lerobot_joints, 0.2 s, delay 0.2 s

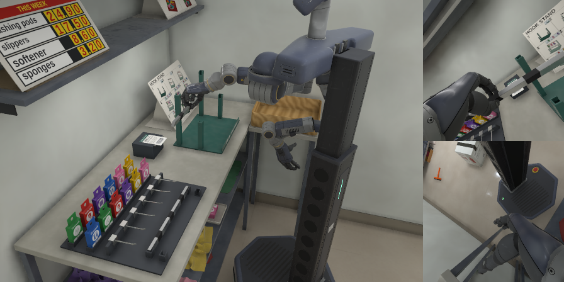R joints -18 -16 -14 90 -15 -109 -73, 147 -229 -22, -10 -90 -43, -49 42 -76, 96, tips 15 -12 123, 21 106 124, 4 106 125, -13 107 122, -28 104 102. L joints -82 78 92 125 -60 -45 -25, 466 196 296, 25 14 -96, -87 -41 -28, 7, tips 15 -39 124, 24 -61 125, 6 -62 124, -10 -43 56, -22 -42 51. Torso joints 672. Base. Camera -535 1167 944, 58 -64 -51, -74 -68 1
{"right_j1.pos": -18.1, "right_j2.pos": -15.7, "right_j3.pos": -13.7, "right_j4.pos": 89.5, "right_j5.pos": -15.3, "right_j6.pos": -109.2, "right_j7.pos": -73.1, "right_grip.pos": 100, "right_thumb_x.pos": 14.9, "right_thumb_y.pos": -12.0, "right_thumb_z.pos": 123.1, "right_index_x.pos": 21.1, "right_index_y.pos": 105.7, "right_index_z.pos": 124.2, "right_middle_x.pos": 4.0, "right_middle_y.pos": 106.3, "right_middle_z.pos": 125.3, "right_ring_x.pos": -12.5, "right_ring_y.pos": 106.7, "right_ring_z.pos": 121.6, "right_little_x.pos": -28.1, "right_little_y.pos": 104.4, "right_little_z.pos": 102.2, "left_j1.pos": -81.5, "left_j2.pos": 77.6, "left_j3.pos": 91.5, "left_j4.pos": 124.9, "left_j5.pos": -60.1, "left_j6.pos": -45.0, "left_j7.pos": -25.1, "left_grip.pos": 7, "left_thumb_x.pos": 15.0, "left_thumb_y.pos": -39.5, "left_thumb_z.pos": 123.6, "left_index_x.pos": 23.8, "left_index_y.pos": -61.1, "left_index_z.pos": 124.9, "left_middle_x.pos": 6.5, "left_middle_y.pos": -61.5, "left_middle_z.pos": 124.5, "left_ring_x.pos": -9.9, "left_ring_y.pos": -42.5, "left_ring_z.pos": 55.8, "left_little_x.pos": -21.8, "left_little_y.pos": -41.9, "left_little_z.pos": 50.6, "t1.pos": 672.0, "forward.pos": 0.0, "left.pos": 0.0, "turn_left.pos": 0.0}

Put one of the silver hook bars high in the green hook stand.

{"right_j1.pos": -18.1, "right_j2.pos": -15.7, "right_j3.pos": -13.7, "right_j4.pos": 89.5, "right_j5.pos": -15.3, "right_j6.pos": -109.2, "right_j7.pos": -73.2, "right_grip.pos": 100, "right_thumb_x.pos": 14.9, "right_thumb_y.pos": -12.0, "right_thumb_z.pos": 123.1, "right_index_x.pos": 21.1, "right_index_y.pos": 105.6, "right_index_z.pos": 124.3, "right_middle_x.pos": 3.9, "right_middle_y.pos": 106.3, "right_middle_z.pos": 125.3, "right_ring_x.pos": -12.6, "right_ring_y.pos": 106.7, "right_ring_z.pos": 121.6, "right_little_x.pos": -28.1, "right_little_y.pos": 104.3, "right_little_z.pos": 102.2, "left_j1.pos": -85.4, "left_j2.pos": 79.3, "left_j3.pos": 87.5, "left_j4.pos": 109.0, "left_j5.pos": -86.1, "left_j6.pos": -36.8, "left_j7.pos": 4.4, "left_grip.pos": 0, "left_thumb_x.pos": 16.9, "left_thumb_y.pos": -55.9, "left_thumb_z.pos": 117.2, "left_index_x.pos": 21.9, "left_index_y.pos": -52.5, "left_index_z.pos": 122.2, "left_middle_x.pos": 5.9, "left_middle_y.pos": -53.7, "left_middle_z.pos": 121.0, "left_ring_x.pos": -10.4, "left_ring_y.pos": -42.0, "left_ring_z.pos": 56.6, "left_little_x.pos": -21.4, "left_little_y.pos": -41.9, "left_little_z.pos": 50.4, "t1.pos": 672.1, "forward.pos": -0.2, "left.pos": 0.1, "turn_left.pos": 0.0}
